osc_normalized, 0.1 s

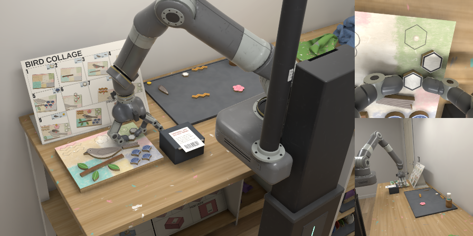R 462 272 28, 0 -10 -100, -4 -99 10, 25, tips 0 -27 157, 30 107 170, 0 22 160, -30 105 171. Base. Camera -720 960 1136, 64 -48 -60, -58 -81 3

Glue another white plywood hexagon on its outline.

[0.000, 0.000, 0.000, 0.000, 0.000, 0.000, 0.63, 0.000, 0.000, 0.000, 0.000, 0.026, -0.018, 0.000, 0.000, 0.000, 0.000, 0.029, -0.019, 0.000, 0.000, 0.000]
